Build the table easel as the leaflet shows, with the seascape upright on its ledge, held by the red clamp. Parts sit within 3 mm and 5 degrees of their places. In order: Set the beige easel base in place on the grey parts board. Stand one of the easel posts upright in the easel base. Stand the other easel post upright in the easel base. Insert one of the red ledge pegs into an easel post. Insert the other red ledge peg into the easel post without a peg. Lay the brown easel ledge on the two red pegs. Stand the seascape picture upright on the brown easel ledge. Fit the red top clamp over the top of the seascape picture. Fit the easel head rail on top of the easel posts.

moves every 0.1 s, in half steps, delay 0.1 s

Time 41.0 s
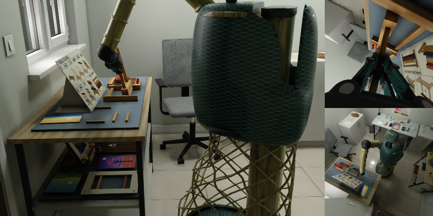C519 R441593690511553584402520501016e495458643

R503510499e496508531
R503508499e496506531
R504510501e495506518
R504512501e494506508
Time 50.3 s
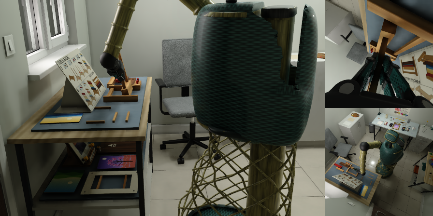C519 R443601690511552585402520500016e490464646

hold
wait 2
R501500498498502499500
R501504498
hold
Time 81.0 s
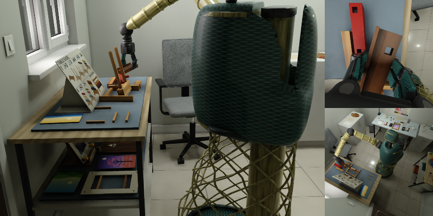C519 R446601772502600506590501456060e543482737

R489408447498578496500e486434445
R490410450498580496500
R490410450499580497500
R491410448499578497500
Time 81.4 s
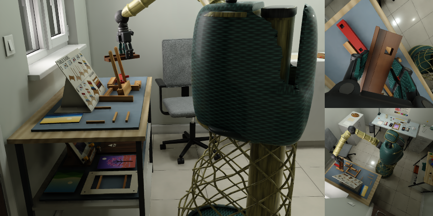C519 R443582761506600502549499413060e540468724

R491414446501578496500
R488418442502578494500
R487428441503578495500e478450425
R487434436504578493500e476456424
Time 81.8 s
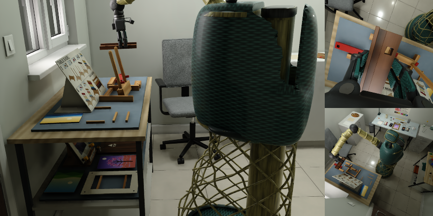C519 R441565749510600499491500400060e535455708

R488442432504578493500
R486450431504578493500
R485456425506578492500
R484464422506578492500
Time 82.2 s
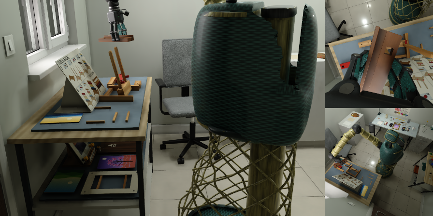C519 R438553734513599495437505423060e528447689

R484474420507576490500
R483480414508576491500
R482486411509576489500
R482492411509574489500
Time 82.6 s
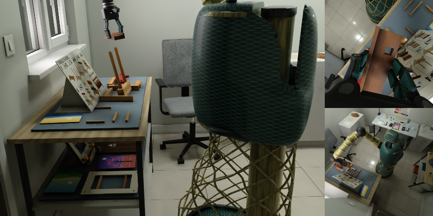C519 R434549716517598492405514471060e519443667

R485504425508562491500
R492516444506548492500
R501532469503526495500
R508542488
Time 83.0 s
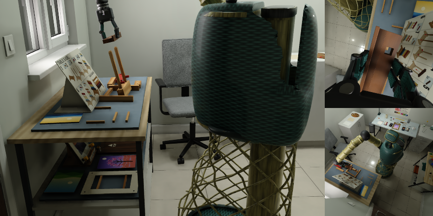C519 R431553703520597490402521508060e513444653

R509534497
R506522499
R503510499
hold
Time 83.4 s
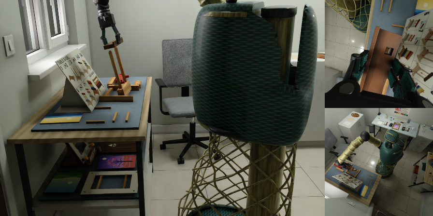C519 R433559702520598490402520507060e511445653

hold
R500498500
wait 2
R499506502
R501514503501500498500
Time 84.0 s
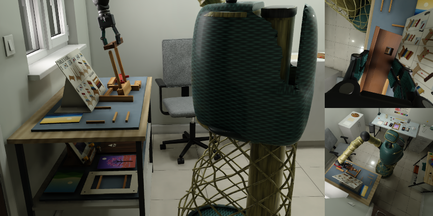C519 R432559703520598490402520507060e511446653

R501520503
R503522499
R507528500
R510534499e495506511
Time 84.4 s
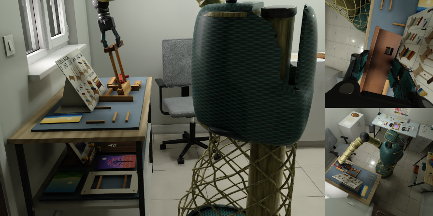C519 R433564703520597490403521507060e509447654

R511546498
R513558499
R514562497
R514560497
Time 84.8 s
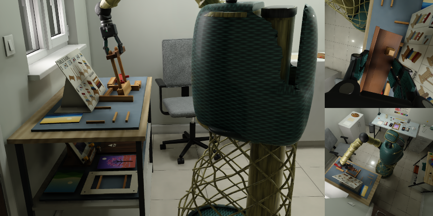C519 R435575703520597490403521507060e506450657

R516562498
R516562498
R516560498
R514560497
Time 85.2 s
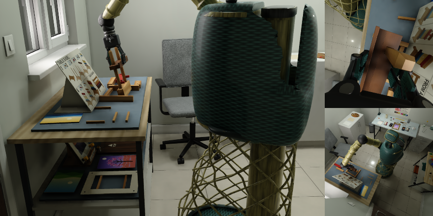C519 R439589703520597490403521507060e502454659

R514558497
R514556497
R510540499
R506522499
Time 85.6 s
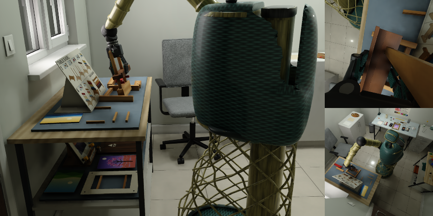C519 R442602702520597490403521507060e498459662

R504512498
R504510498
hold
R500500500
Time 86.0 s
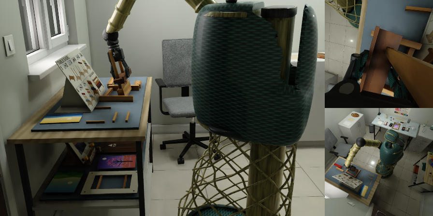C519 R442605702520597490403521507060e497460662

hold
hold
hold
hold
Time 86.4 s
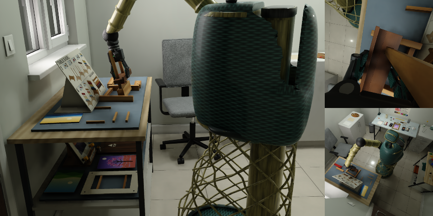C519 R442605702520597490403521507060e497460662

hold
R500500500500500500514
hold
hold
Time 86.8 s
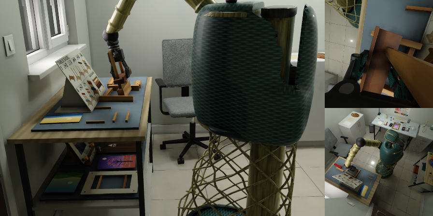C519 R442605702520597490403521507065e497460662

hold
R501496498
R497480498
R491462499
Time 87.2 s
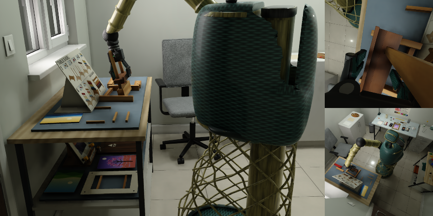C519 R442605702520597490403521507074e498459662

R487448501
R487442501
R487438501
R487436501
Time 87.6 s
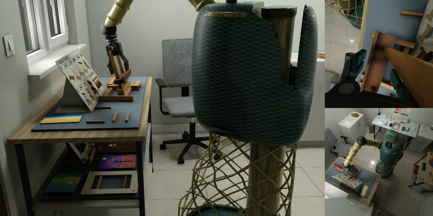C519 R440593702520597490402521507074e502454659

R486436500
R486438500
R484438502
R487438501
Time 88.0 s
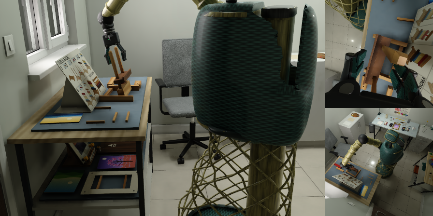C519 R436579703520597490402521507074e506450656

R487438501
R485440497
R485444483500498500500
R488454463498494499504e518484483
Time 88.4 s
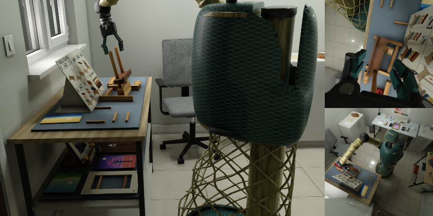C519 R433566702520597490402521507074e509447653

R491476431495478504500
R492500403492462509508
R492518386492454509500
R487526379493454510504
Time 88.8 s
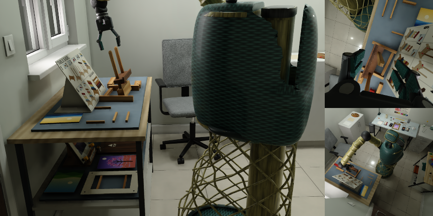C519 R431562686518598490402517487082e514443648

R481534377492454512500
R476538381491454511504
R470546386492452509500
R463552389493452510504
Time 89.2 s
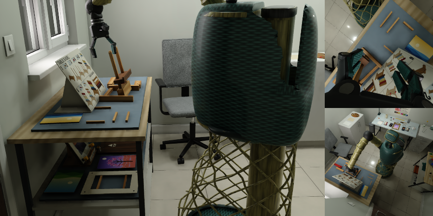C519 R426570660514599492412508452090e512444643

R457558392493452510500
R451562397493452510504
R445566406495452511500
R439572411495452511503
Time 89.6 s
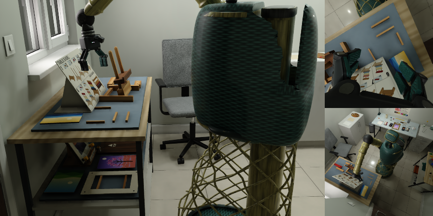C519 R416583637510599492435501424098e502452639

R433574417495454511500
R428578423495454511504e430572504
R426580431498456511500e427582523
R422582436498456511503e427590516
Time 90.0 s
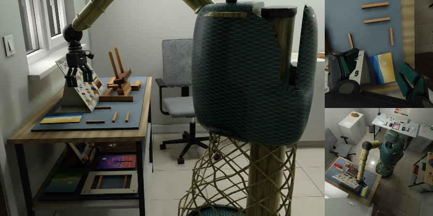C519 R401599619506600493467495406105e486467640

R421582438498456511500e430598516
R428580442498458511500e436598513
R443572467499468509500e451582506
R461560493500478507500e465562506
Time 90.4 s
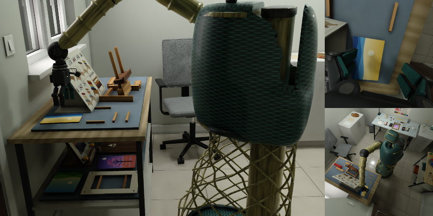C519 R385616606502600493499493400108e473487642

R476548518
R488538536
R495526533
R498516521
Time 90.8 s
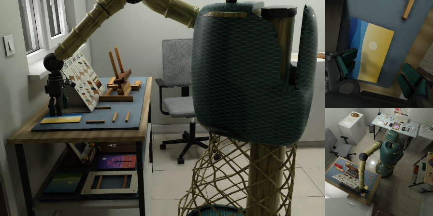C519 R380626611500600493505493400108e469495645

R500508507
R501502503
hold
hold
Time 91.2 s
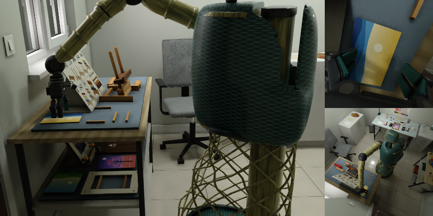C519 R380628612500600493505493400108e469495646

hold
hold
R497508519500498500500
R497516537
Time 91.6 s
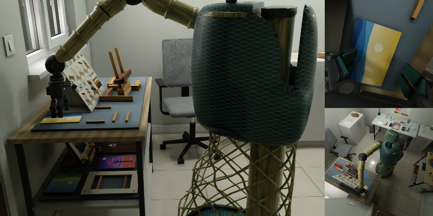C519 R380628614500600493506494400108e469496647

R497526537
R497532522
R500528500
R501516481
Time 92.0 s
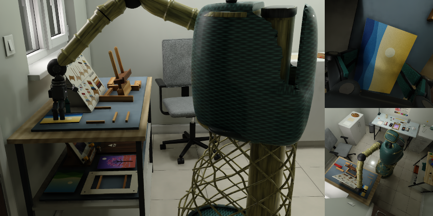C519 R380634619500600493506493400108e468500650

R503506463
R504502447
R504502436e496508481
R506500434e495512489
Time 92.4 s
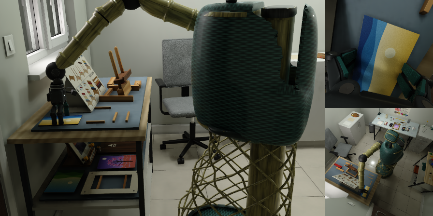C519 R380635608500600494506494400109e467501644

R504500447e494512494
R503500459e496512502
R503500466e497510498
R502498475e500502493
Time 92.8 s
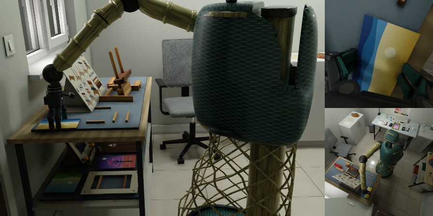C519 R381635599500600494506494400109e466503643

R501486488e502492497
R501474503500500500497e507482504
R501458506504500501500e510474499
R500454500507500500500e512474501
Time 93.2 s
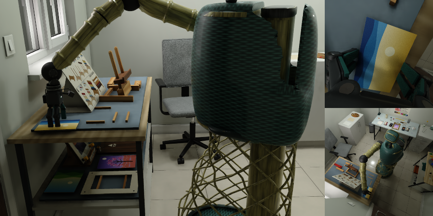C519 R381630598500600495506495400106e467500642

R501470496e503496521
R499490497e496518545
R499500502500500500500e492532555
Re492536555
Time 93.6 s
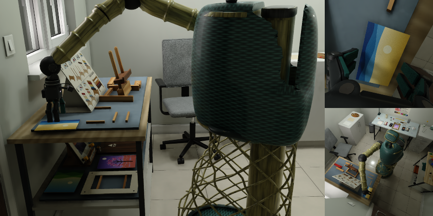C519 R381626597500600497506497400106e467502650

Re492538555
Re492542555
Re494544552
Re496548550
